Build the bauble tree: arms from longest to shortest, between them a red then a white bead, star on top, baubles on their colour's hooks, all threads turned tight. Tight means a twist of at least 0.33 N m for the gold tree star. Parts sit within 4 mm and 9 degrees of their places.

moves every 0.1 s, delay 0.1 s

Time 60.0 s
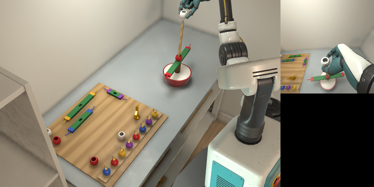C544 R546668552450579464441500580019t515522624i515568625m507545563r490542556l478542551e588678485

R500511498
R500512498
R500510498
R501506498
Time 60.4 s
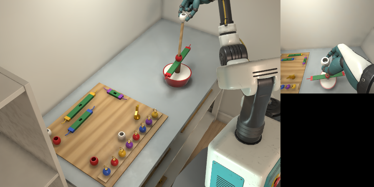C544 R546673552451579463440501580019t515522624i515568625m507545563r490542556l478542551e590681485

R501503497
R500502497
R500503498
R500503498
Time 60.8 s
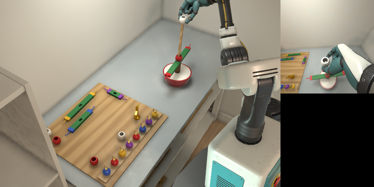C544 R546675551451579463441501580019t515522624i515568625m507545563r490542556l478542551e591683485

R500502498
hold
hold
R500504498499500500500t500517496i502485496r499501499
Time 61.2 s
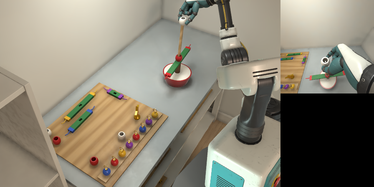C544 R546676552451579463441501580019t515522624i515568625m507545563r490542556l478542551e591684485

R500511498t500514497i502487497
R500522498t500513497i502489497
R500528498t501511498i502490498
R501533498t501510498i501491498
